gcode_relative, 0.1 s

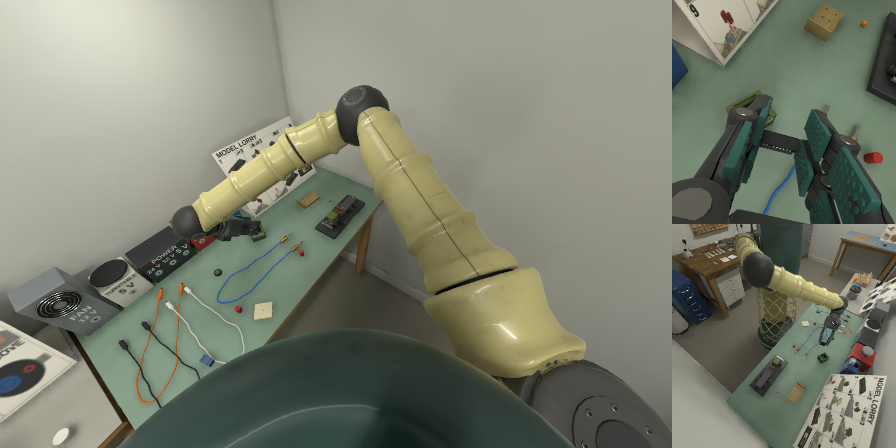R 699 157 895, 53 -39 -75, -59 -81 0, 33. Base. Camera 127 -18 1490, 64 -15 -75, -23 -97 0

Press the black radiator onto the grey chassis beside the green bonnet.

G91 G1 X1.2 Y-22.1 Z3.0 A-0.2 B0.0 C-1.0 S25.0
